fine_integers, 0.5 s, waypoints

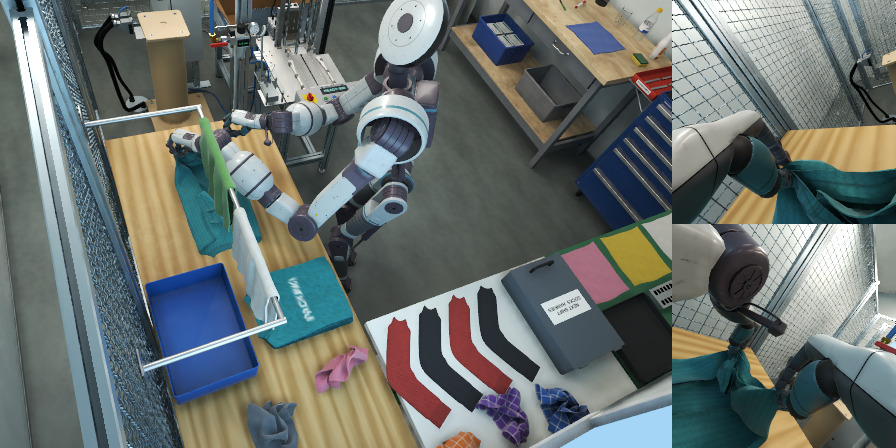R 631 54 166, 46 -5 -88, 88 -9 47, 0, tips 23 52 152, 31 71 155, 6 66 153. L 800 181 114, 32 -5 -95, -94 12 -32, 0, tips 21 -45 154, 31 -64 155, 6 -62 153. Base. Camera 196 1384 1669, -4 -57 -82, -96 -20 19
63065,5400,16646,20362,18436,4557,0,2328,5193,15165,3125,7058,15478,615,6630,15268,79974,18080,11446,-19251,21831,-3652,0,2115,-4458,15355,3097,-6436,15549,623,-6192,15290,0,0,0

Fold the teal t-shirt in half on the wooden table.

63118,5296,16497,20167,19154,4359,0,2536,7809,13975,2913,4887,14553,648,5931,14927,79725,18190,6035,-21332,22105,-1235,0,2593,-7911,13818,2800,-3899,14357,675,-5420,14868,-4,-11,-1
